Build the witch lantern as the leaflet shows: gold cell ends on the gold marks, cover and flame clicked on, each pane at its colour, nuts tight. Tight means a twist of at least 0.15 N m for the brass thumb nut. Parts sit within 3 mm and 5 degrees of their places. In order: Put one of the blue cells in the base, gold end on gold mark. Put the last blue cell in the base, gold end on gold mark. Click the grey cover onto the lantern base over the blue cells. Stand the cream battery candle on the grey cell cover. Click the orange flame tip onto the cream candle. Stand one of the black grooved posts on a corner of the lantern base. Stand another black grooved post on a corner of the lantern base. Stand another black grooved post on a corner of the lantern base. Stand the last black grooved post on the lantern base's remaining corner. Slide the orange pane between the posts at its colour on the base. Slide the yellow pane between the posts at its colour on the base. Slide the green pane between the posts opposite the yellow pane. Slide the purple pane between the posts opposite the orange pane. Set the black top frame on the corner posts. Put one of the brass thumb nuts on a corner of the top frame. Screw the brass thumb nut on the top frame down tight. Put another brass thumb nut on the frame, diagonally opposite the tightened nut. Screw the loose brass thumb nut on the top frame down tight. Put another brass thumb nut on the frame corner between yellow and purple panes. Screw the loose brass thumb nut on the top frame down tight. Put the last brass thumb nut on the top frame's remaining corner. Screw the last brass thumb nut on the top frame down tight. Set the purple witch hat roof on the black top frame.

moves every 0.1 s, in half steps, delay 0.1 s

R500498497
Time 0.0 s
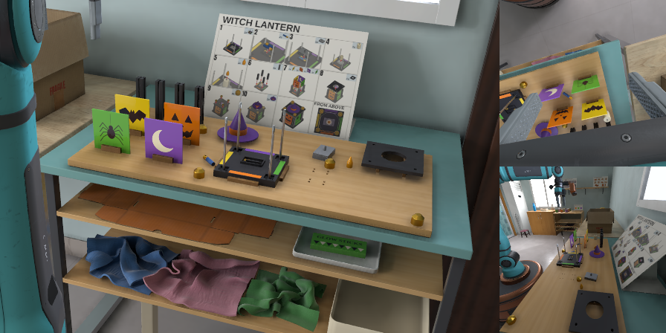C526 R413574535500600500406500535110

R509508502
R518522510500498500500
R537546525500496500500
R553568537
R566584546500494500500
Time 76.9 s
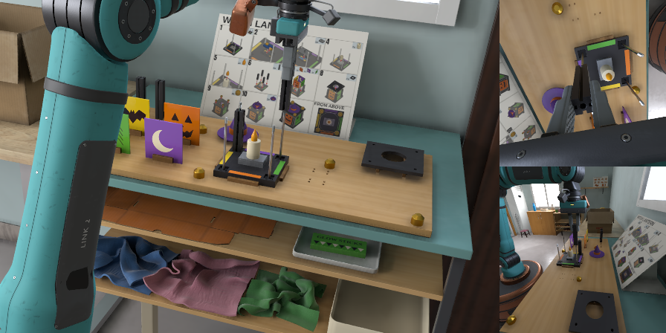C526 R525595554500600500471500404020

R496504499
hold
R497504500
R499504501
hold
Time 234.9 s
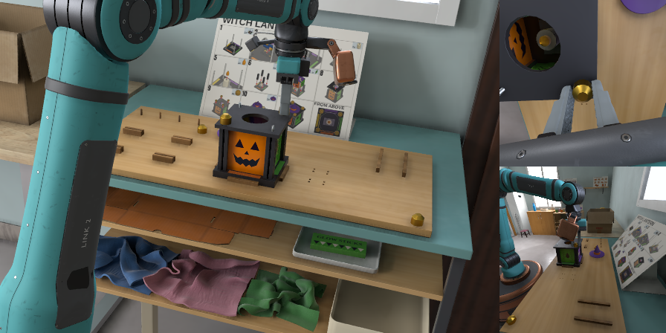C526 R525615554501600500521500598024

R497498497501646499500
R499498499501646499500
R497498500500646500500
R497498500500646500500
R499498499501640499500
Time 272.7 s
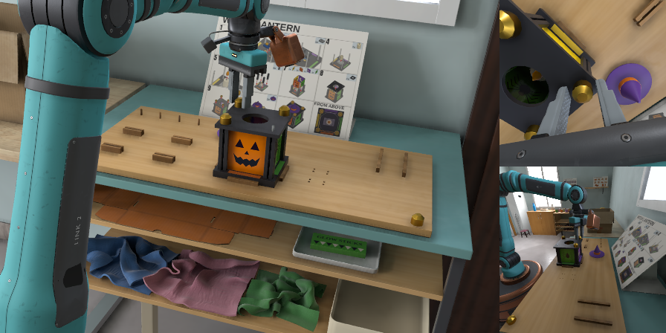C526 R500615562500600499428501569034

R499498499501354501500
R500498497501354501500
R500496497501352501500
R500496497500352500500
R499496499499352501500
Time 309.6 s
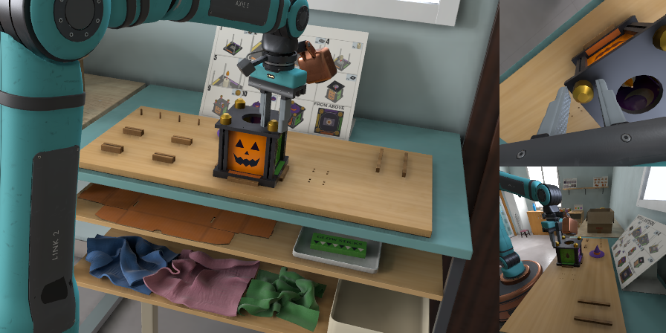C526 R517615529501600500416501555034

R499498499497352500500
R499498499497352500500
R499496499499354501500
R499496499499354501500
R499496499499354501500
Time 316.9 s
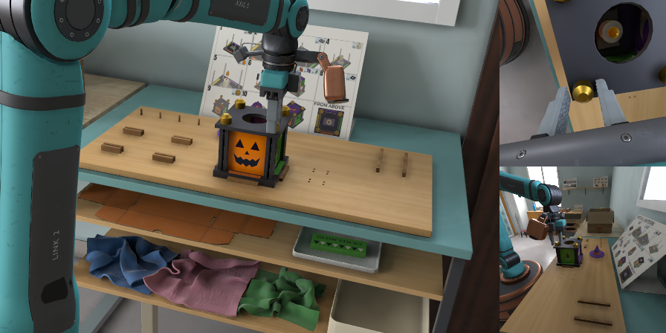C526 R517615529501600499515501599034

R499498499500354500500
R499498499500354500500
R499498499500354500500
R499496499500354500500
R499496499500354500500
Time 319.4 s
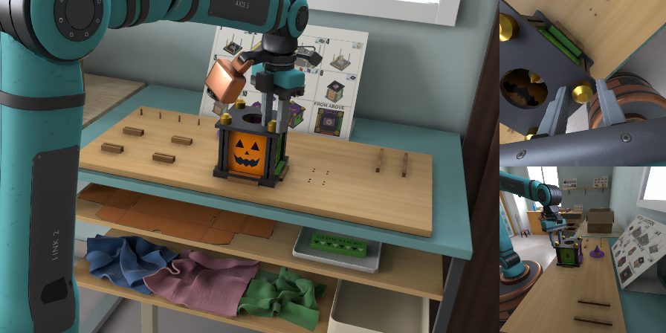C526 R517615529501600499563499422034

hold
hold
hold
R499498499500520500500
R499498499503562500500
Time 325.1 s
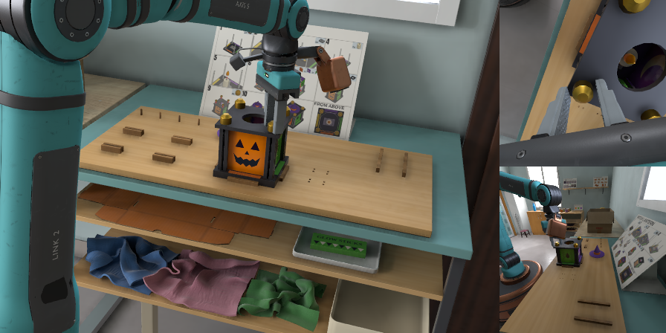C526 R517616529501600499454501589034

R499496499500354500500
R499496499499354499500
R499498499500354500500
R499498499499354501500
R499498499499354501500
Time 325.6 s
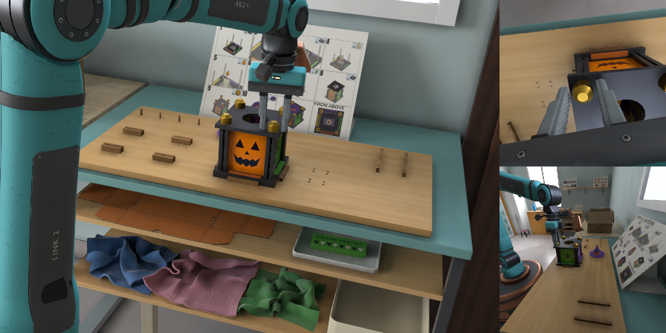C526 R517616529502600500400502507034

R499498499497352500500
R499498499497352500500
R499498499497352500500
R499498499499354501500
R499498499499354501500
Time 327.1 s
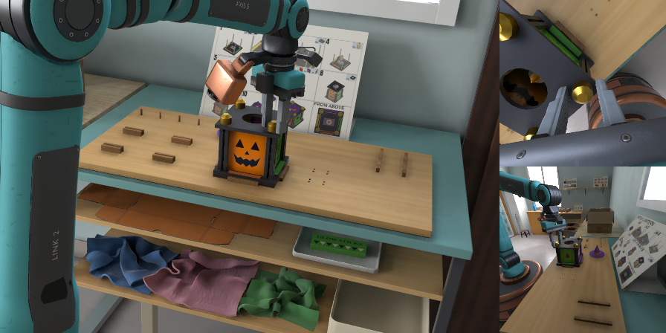C526 R517616529501600500563499423034

R499496499500502500466
hold
hold
hold
R499498499500520500500
R499498499500562500500
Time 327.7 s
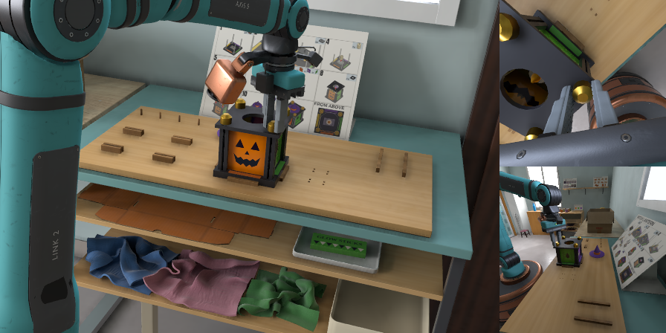C526 R517616529501600500563499422024

R499498499501606499500
R499498499501634499500
R499498499501644499500
R499498499503646500500
R499498499503646500500
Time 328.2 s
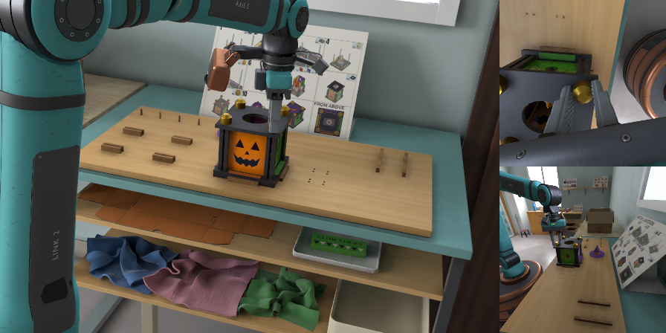C526 R517616529501600499491499400024

R499498499504646498500
R499498499504646498500
R499498499503646497500
R499498499503646497500
R499498499503648497500
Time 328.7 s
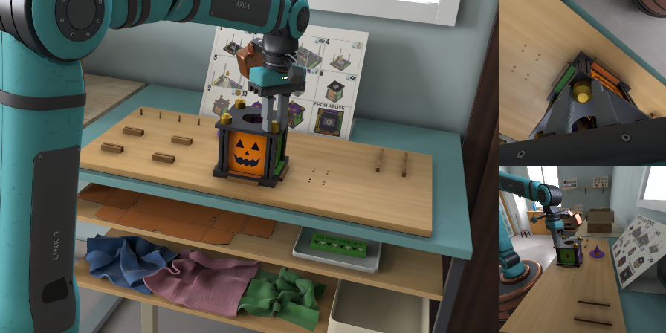C526 R517616529500600499410500456024

R499498499503648497500
R499498499503648497500
R499498499503646497500
R499498499501646499500
R499498499501646499500
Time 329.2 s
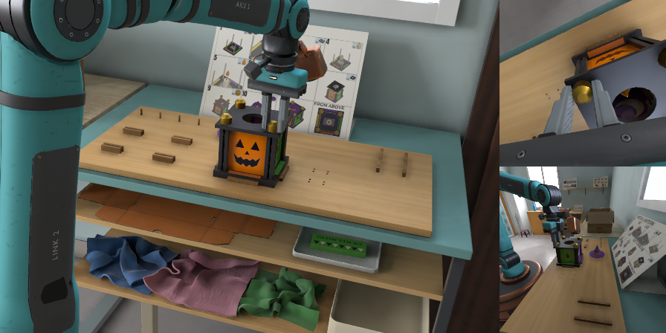C526 R517616529501600500416500554024

R499498499501646499500
R499498499501648499500
R499498499501648499500
R499498499500648500500
R499498499501646501500
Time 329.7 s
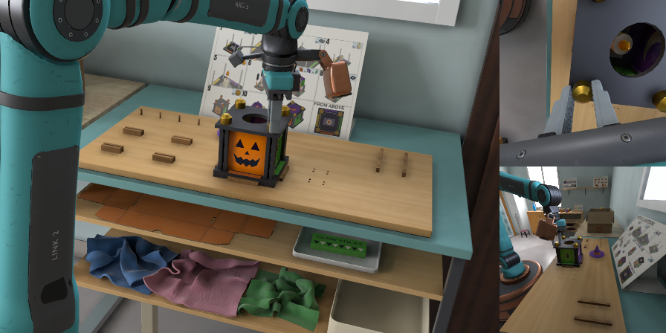C526 R517616529501600500503500600024

R499498499503646500500
R499498499503646500500
R499498499501648499500
R499498499501648499500
R499498499503646500500
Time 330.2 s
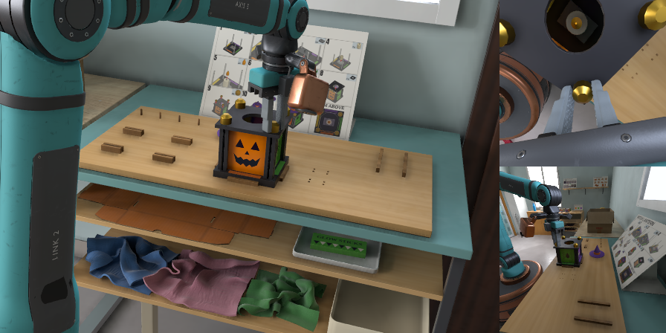C526 R517616529501600500587499549024

R499498499503646500500
R499498499503626500500
R499498499500584500500
hold
hold
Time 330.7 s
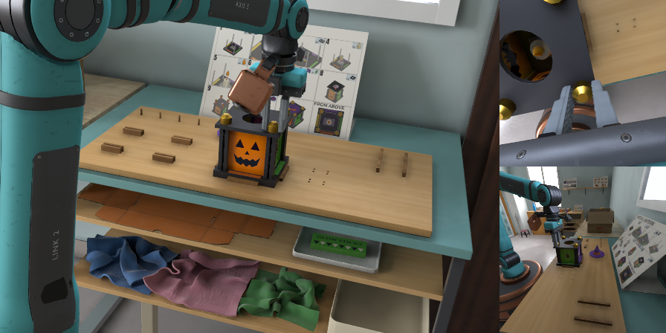C526 R517616529501600500594499467024

hold
hold
R499498499500500500510
hold
hold
hold
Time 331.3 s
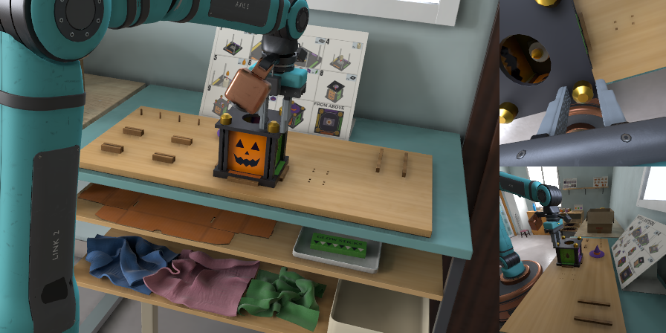C526 R517616529501600500593499464034

R499496499500496500500
R499496499500460500500
R499496499500416500500
R499498499500378500500
R499498499499360499500
R499498499499356499500
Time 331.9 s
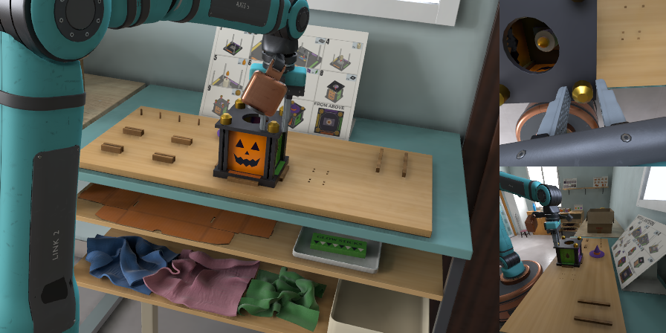C526 R517616529501600500600499499034

R499498499499354499500
R499498499499356499500
R499498499499354499500
R497498497499354499500
R497496497497354500500
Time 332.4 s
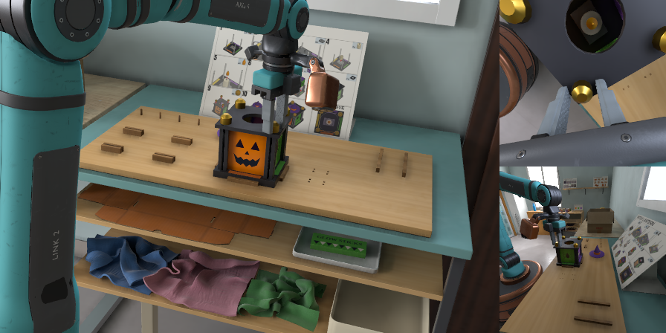C526 R518616529501600500554499584034

R497496497499356501500
R499496499499356501500
R499498499500356500500
R499498499500354500500
R499498499500354500500
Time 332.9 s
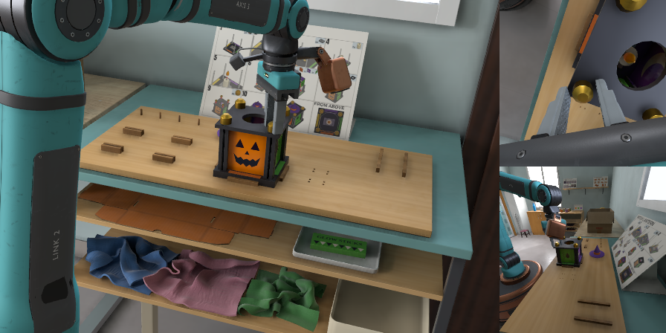C526 R517616529501600499457501590034

R499498499500354500500
R499498499500356500500
R499498499500360500500
R499496499500396500500
R499498499500440500500
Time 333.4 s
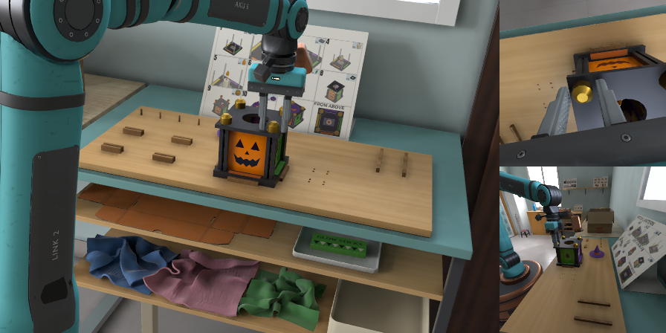C526 R517616529501600500401501511034

hold
hold
hold
hold
R499496499500500500466
hold
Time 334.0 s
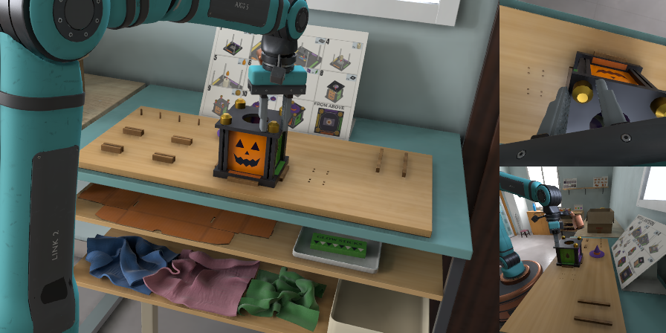C526 R517616529501600500401501485034

hold
hold
R499498499500520500500
R499498499500560500500
R499498499500600500500
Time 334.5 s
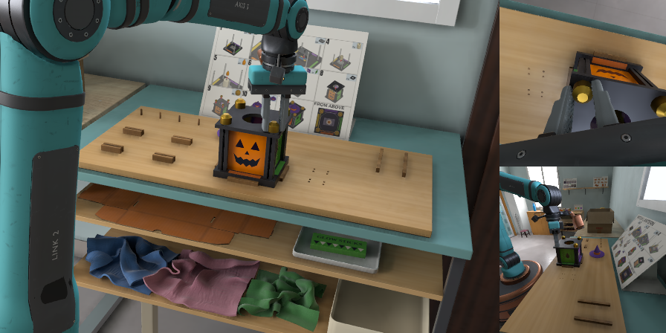C526 R517616529501600500401501489024

R499498499500624500500
R499498499503632500500
R499498499503636500500
R499498499503636500500
R499498499501638499500
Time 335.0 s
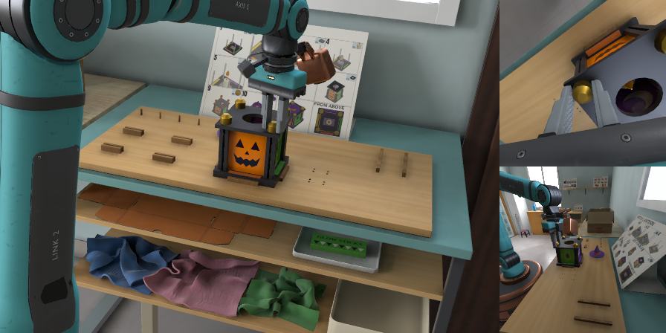C526 R517616529501600500427501568024

R499498499501636499500
R499498499501636499500
R499498499503636500500
R499498499503638500500
R499498499503638500500
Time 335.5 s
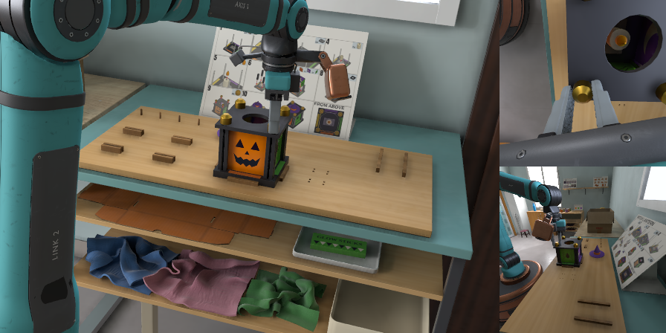C526 R517616529501600500514500599024

R499498499503638500500
R499496499501618501500
R499496499500578500500
R499496499500538500500
hold
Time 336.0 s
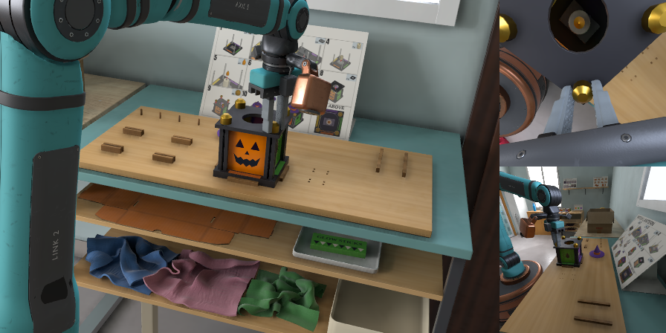C526 R517616529501600500580499560024

hold
hold
R499496499500502500510
hold
R499498499
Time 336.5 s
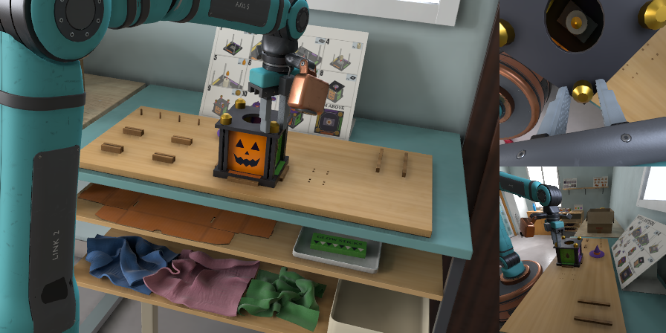C526 R517616529501600500582500557034

hold
hold
R496478504501498499500
R494458516501496499500
R485446546500486500500
R477448579500478500500
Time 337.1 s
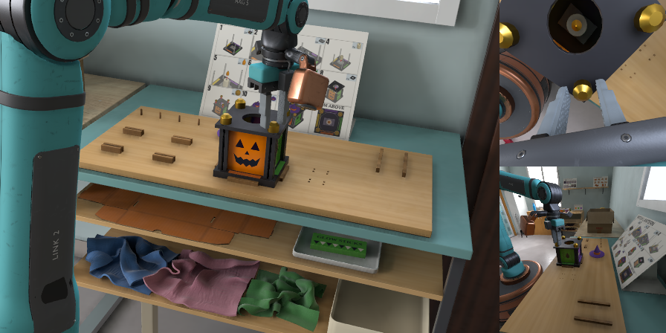C526 R517612531501600500581499558034

R470464608499470501500
R465476622500466500500
R464488629501462501500
R463496631501462501524
R463504631501462501500
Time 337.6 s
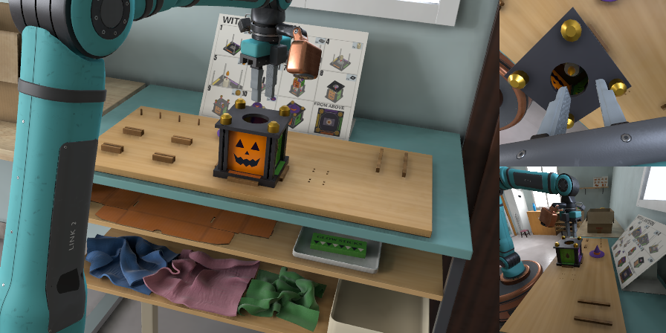C526 R511607553501600500567500574036

R463510631501462501500
R462524628501464501500
R465538622501466501500
R469562609500470500500
R474580595500474500500
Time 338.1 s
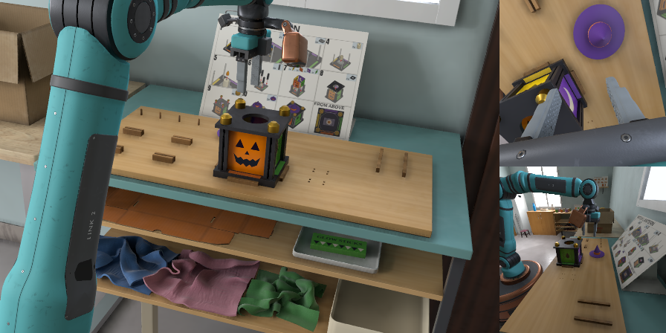C526 R504611579500600499546500589058

R481594569501480501500
R485594546503486500500
R493580523
R496560510
R499536501
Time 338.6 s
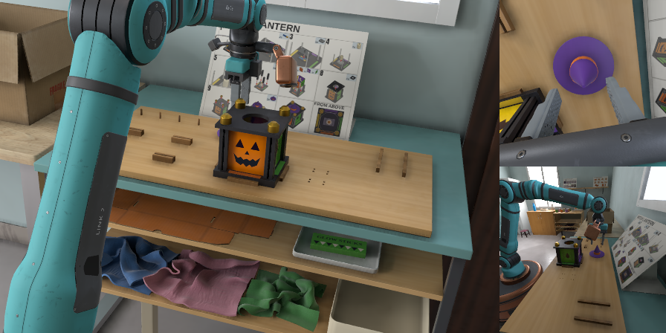C526 R501629591500600500535500594058

hold
R499504499500500500500
R499498499
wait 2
R499514499
R499532499
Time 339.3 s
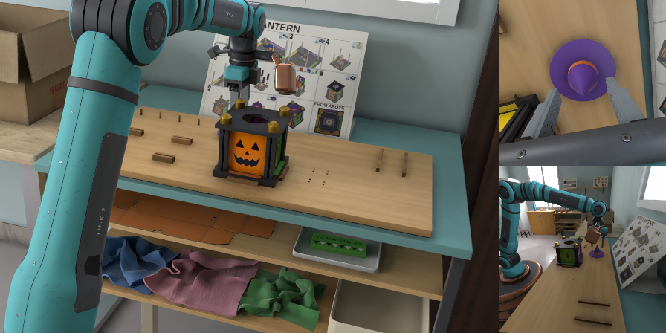C526 R500632591501600500535500594058

R499550499
R499556499
R499550499
R499540499
R499524499
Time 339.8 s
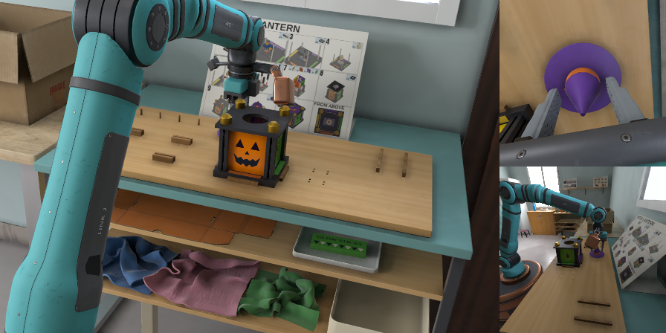C526 R500641591500600500535500594058

hold
hold
hold
R499498499500500500460
R499498499500500500460
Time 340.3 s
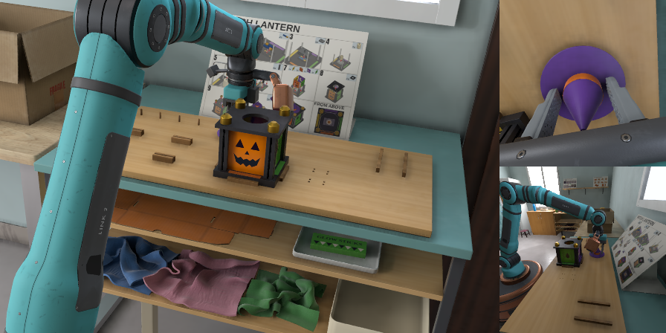C526 R500645591500600500535500594058

R499498499500500500460
R500498497500500500490
R500498497500500500490
R500498497500500500490
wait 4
R500472500
R499444499
R500402497
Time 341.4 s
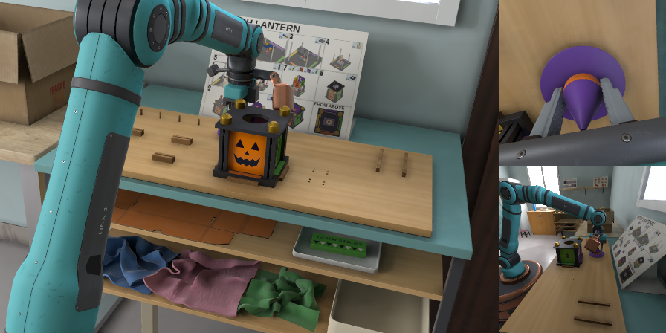C526 R500643591500600500535500594045

R501374490
R505360477
R507356460
R511366434
R514382410
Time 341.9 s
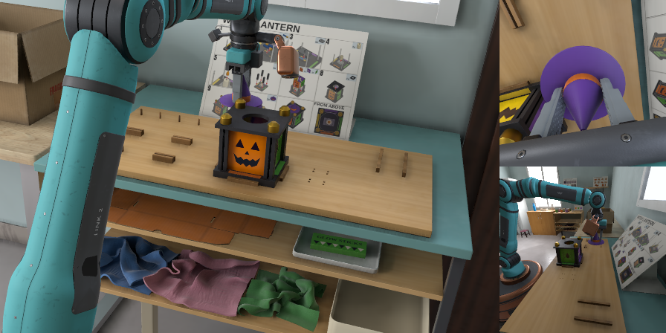C526 R501619587501600500535500594045

R518408387
R520432370500498500500
R523456359
R525478356
R523508367
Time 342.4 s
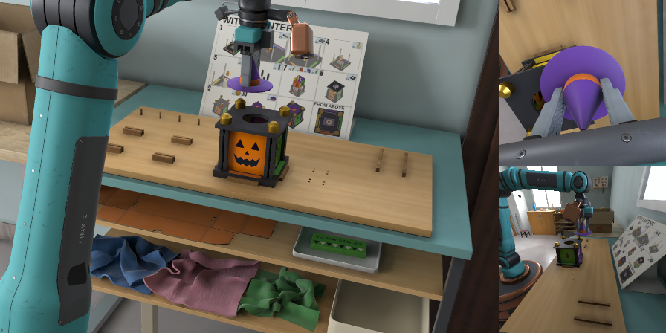C526 R505603564500600500534499594045

R518534387
R512550422
R505550456
R502534480
hold
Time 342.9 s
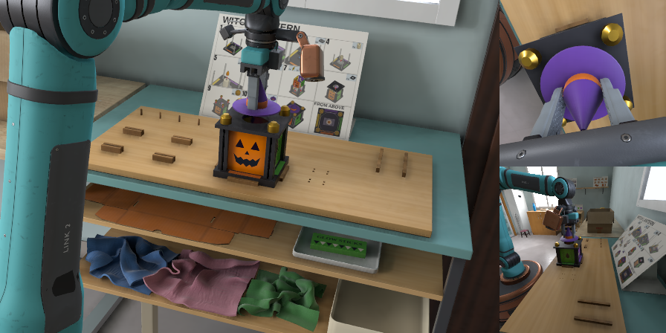C526 R509610546500600500534500594045

hold
R499498499
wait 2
R499506499
R499514499
R499520499
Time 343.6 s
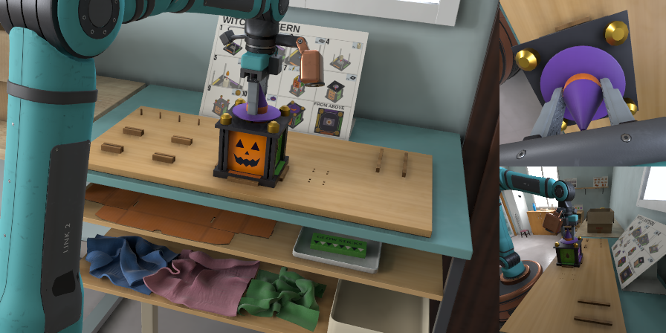C526 R509612546501600500534500594045

R499520499
R497514497
hold
R499500499
hold
hold
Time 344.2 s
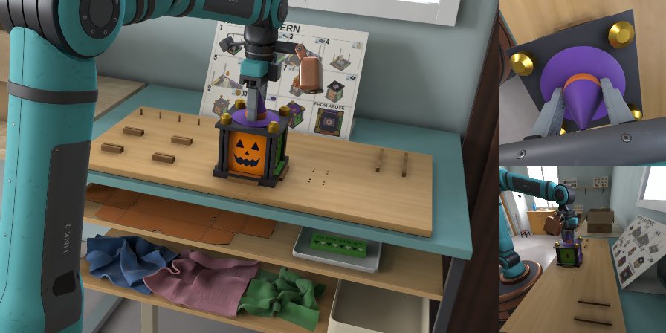C526 R509615546500600500534500594045

R499498499
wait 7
R499498499500500500510
hold
hold
hold
hold
hold
R499478499
R499454499
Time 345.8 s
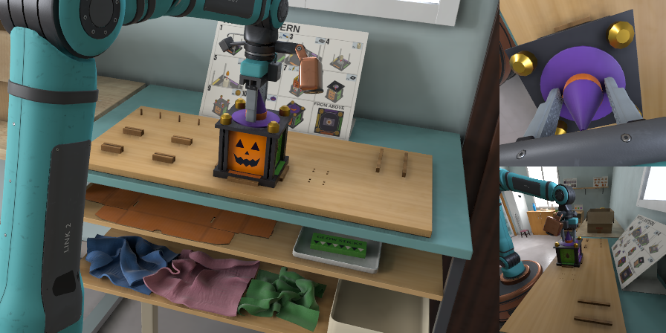C526 R508615546500600500534500594055

R497420494
R492394488
R481384470
R471386449
R463404434
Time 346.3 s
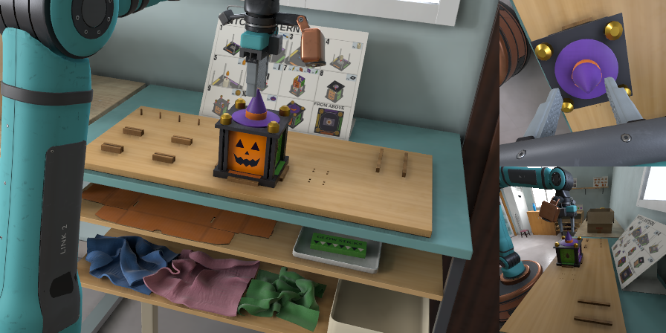C526 R507599543500600500534500594055

R460422428
R466442439
R472460453
R483476471
hold
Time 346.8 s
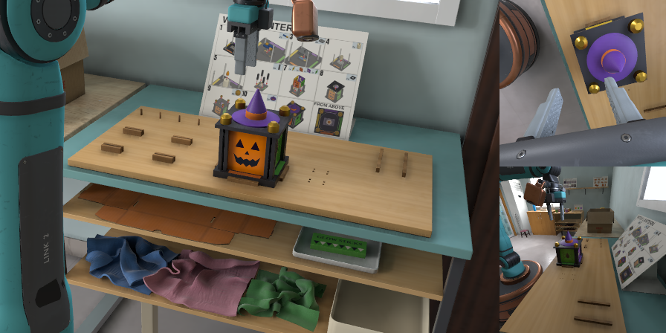C526 R501585532501600500534500594055

hold
hold
hold
hold
hold
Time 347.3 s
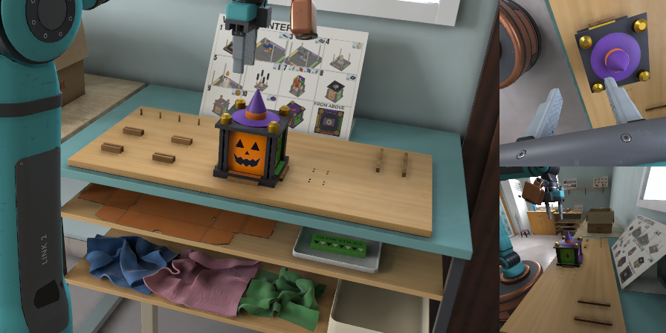C526 R500584530500600500534500594055

hold
hold
hold
hold
hold
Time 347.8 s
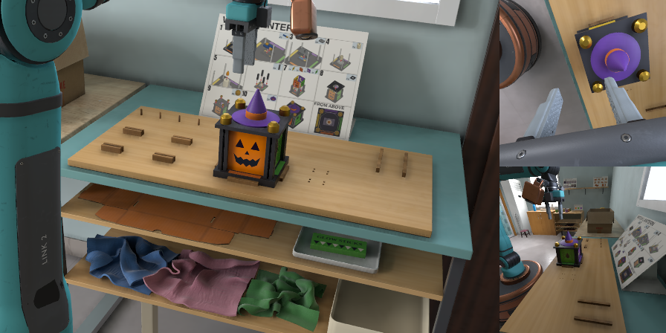C526 R500584530500600500534500594055

done
